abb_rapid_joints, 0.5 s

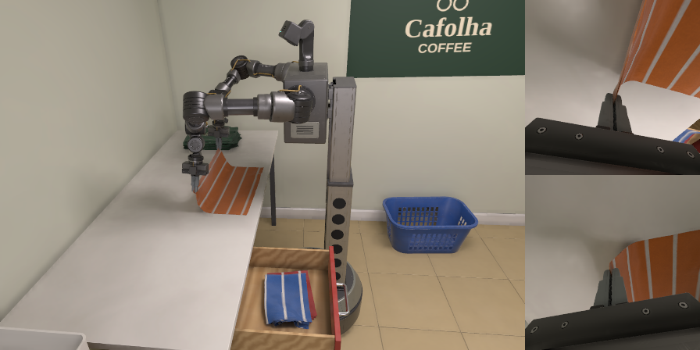R joints 96 26 -123 97 -58 -2 70, 543 -226 931, 8 0 -100, -100 -1 -8, 2. L joints 97 16 -128 95 -66 -4 -101, 537 233 922, 8 24 -97, -100 -1 -8, 2. Torso joints 826. Base. Camera -17 1600 1723, 15 -87 -46, -99 -15 -4
T_ROB_R: MoveAbsJ [96.5,25.8,-123.4,97.2,-57.5,-2.4,70.0], vmax, fine, tool0;
T_ROB_R: g_MoveTo 1.8;
T_ROB_L: MoveAbsJ [96.8,15.6,-128.4,94.6,-65.6,-3.7,-101.1], vmax, fine, tool0;
T_ROB_L: g_MoveTo 1.9;
Set_torso [826.1];
Set_base [0.0,0.0,0.0];

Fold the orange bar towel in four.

T_ROB_R: MoveAbsJ [93.6,24.6,-124.2,90.7,-54.2,-4.3,65.7], vmax, fine, tool0;
T_ROB_R: g_MoveTo 0.0;
T_ROB_L: MoveAbsJ [92.6,14.6,-126.2,86.8,-65.6,-7.2,-106.1], vmax, fine, tool0;
T_ROB_L: g_MoveTo 0.0;
